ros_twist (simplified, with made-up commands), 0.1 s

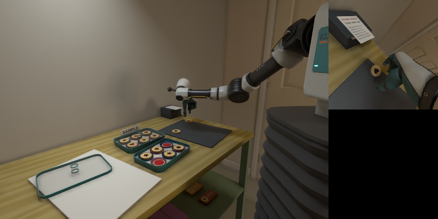R 341 -694 75, 0 1 -100, -47 -88 -1, 39, tips 15 10 124, 15 84 125, 6 44 74, -9 40 66, -21 39 59. Base. Camera 453 455 411, 4 -97 -26, -100 -3 -3

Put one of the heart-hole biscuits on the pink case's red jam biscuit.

twist: {linear: {x: -0.022, y: -0.045, z: -0.087}, angular: {x: 0.01, y: 0.00, z: -0.06}}
gripper: {position: 0.040}
thumb: {thumb_x: 0.000, thumb_y: 0.000, thumb_z: 0.000}
index: {index_x: 0.000, index_y: 0.000, index_z: 0.000}
middle: {middle_x: 0.000, middle_y: 0.000, middle_z: 0.000}
ring: {ring_x: 0.000, ring_y: 0.000, ring_z: 0.000}
little: {little_x: 0.000, little_y: 0.000, little_z: 0.000}
cmd_vel: {linear: {x: 0.000, y: 0.000}, angular: {z: 0.00}}
